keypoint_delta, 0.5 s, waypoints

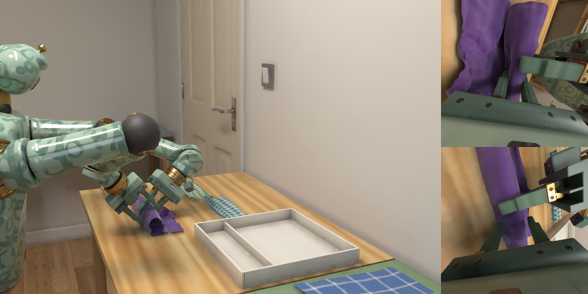R -216 476 1293, 55 76 34, 70 -65 30, 55. L -228 485 1333, -63 68 -38, -62 -73 -28, 26. Base. Camera 521, 0 21 98, 100 1 0

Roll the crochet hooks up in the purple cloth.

R506507503 L499500501504504500498497498 B500500500
